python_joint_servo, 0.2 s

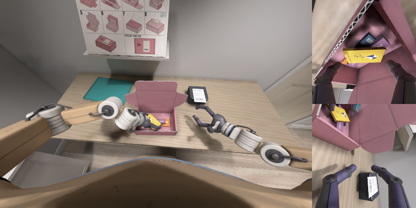R joints 27 68 -91 119 30 -8 71, 368 -225 964, 73 57 -38, 53 -12 84, 36, tips 0 -27 146, 0 26 146. L joints 48 21 -79 107 -53 -51 6, 353 25 900, 37 -39 -85, 72 69 0, 113, tips 0 65 146, 0 -65 147. Torso joints 613. Base. Head 0 56. Camera 86 -1 1471, 56 0 -83, 0 -100 0
right.servo_j([0.475, 1.191, -1.593, 2.071, 0.529, -0.144, 1.231])
right.gripper.move(0.036)
right.move_thumb(0.000, -0.027, 0.146)
right.move_index(0.000, 0.026, 0.146)
left.servo_j([0.843, 0.371, -1.387, 1.859, -0.921, -0.899, 0.108])
left.gripper.move(0.113)
left.move_thumb(0.000, 0.065, 0.146)
left.move_index(0.000, -0.065, 0.147)
torso.move(0.613)
base.move(0.000, 0.000, 0.000)
head.move(0.002, 0.978)

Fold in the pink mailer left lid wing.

right.servo_j([0.475, 1.191, -1.593, 2.071, 0.529, -0.145, 1.230])
right.move_index(0.000, 0.026, 0.147)
left.servo_j([0.897, 0.383, -1.303, 1.967, -1.144, -0.877, 0.324])
